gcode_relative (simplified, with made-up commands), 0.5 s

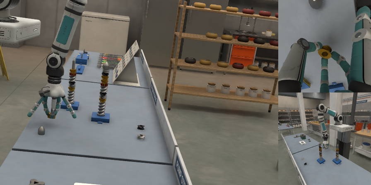R 315 -1 61, 0 0 -100, -37 93 0, 31, tips 0 -23 146, 99 -32 141, 14 19 146, -14 19 147, -99 -32 140. Base. Camera 823 -1738 677, -7 97 -25, 99 10 13

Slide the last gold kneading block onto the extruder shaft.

G91 G1 X2.7 Y82.1 Z83.9 A0.1 B-0.4 C-18.1 S15.6
M100 (thumb) 0.0 2.0 -1.3
M100 (index) -0.9 -0.2 0.9
M100 (middle) -0.9 -1.3 -0.5
M100 (ring) 1.2 -1.2 -0.4
M100 (little) 3.3 1.2 2.3
